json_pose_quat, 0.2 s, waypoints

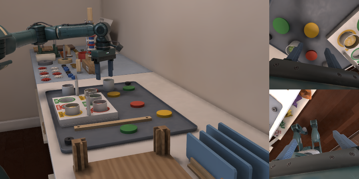R 269 -175 296, -1 0 -100, 0 -100 0, 110. L 342 582 98, 0 -1 -100, -42 -91 1, 66. Base. Camera 860 -733 448, -26 92 -29, 96 27 -2
{"right": {"position": [0.269, -0.175, 0.296], "rotation": [0.001, -1.000, 0.001, 0.003], "gripper": 0.110}, "left": {"position": [0.342, 0.582, 0.098], "rotation": [0.005, 0.976, -0.216, 0.000], "gripper": 0.066}, "base": [0.000, 0.000, 0.000]}

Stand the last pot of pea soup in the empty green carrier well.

{"right": {"position": [0.269, -0.174, 0.296], "rotation": [0.000, -1.000, 0.000, 0.000]}, "left": {"position": [0.329, 0.663, 0.094], "rotation": [-0.002, 0.976, -0.216, 0.000]}, "base": [0.001, 0.000, 0.000]}
